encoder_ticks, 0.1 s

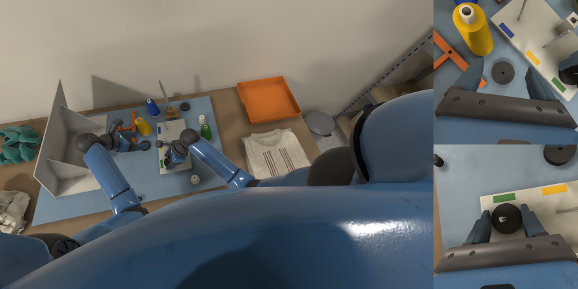R joints -35 4 100 27 -82 130, 391 141 50, 3 56 -83, 100 -5 0, 56. L joints 20 7 102 36 -98 111, 518 251 85, 33 -50 -80, -84 -54 0, 80. Torso joints 666. Base. Camera 79 0 792, 41 -12 -90, -27 -96 1
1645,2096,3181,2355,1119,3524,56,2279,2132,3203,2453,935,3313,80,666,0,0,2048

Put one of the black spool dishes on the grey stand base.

1643,2097,3180,2350,1115,3528,71,2279,2132,3203,2453,934,3313,80,666,0,0,2048
